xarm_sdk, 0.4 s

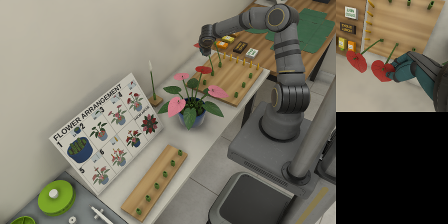R 565 -250 195, 77 -55 -34, -37 5 -93, 0, tips 13 35 103, 19 45 103, 3 44 103. Base. Camera -40 738 980, 45 -51 -74, -79 -60 -7
arm.set_servo_cartesian([564.9, -250.2, 194.6, -109.9, -9.5, -122.2])
arm.set_gripper_position(0)
arm.move_thumb(12.7, 34.9, 103.4)
arm.move_index(18.6, 44.6, 103.5)
arm.move_middle(3.5, 44.4, 103.4)
base.move(0.0, 0.0, 0.0)

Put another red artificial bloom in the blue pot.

arm.set_servo_cartesian([565.1, -250.1, 259.2, -109.8, -9.4, -122.2])
arm.set_gripper_position(6)
arm.move_thumb(13.4, 46.1, 98.8)
arm.move_index(17.9, 39.1, 101.1)
arm.move_middle(3.1, 41.3, 101.9)
